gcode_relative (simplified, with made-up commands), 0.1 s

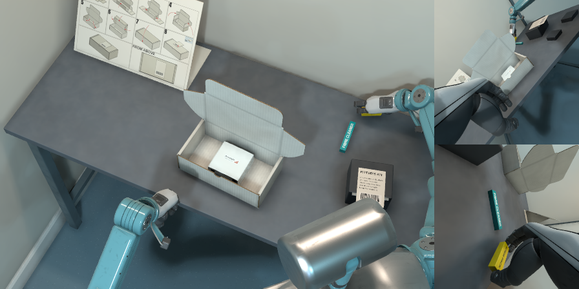R 668 -445 834, 48 -15 -87, 35 94 3, 53, tips 14 11 124, 21 81 126, 4 78 125. L 473 268 970, 7 6 -100, -64 77 0, 26, tips 15 -26 124, 21 -67 125, 4 -67 125. Base. Camera -235 359 2454, 50 -17 -85, -34 -94 -1

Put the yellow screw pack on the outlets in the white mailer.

T1 G91 G1 X-9.5 Y12.5 Z17.7 A0.3 B1.6 C-0.8 S38.2
T2 G91 G1 X0.0 Y0.0 Z0.0 A0.0 B0.0 C0.0 S26.1
